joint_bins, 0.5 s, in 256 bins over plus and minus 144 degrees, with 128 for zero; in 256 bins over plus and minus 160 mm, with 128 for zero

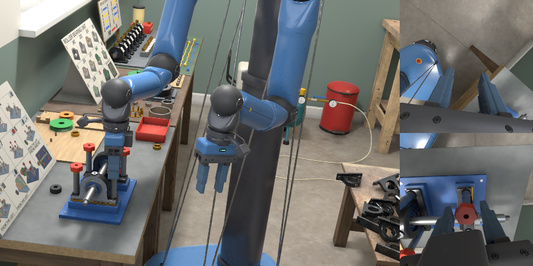R joints -27 21 80 0 -101 -113, 511 7 132, 0 0 -100, 64 77 0, 44. L joints 10 -4 120 0 -108 -119, 419 277 179, 13 2 -99, 94 -32 12, 40. Torso joints 781. Base. Camera 1267 1032 832, -66 -63 -41, -72 69 9

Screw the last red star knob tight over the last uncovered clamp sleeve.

128 128 128 128 128 85 83 128 128 128 128 128 128 110 128 128 128 128
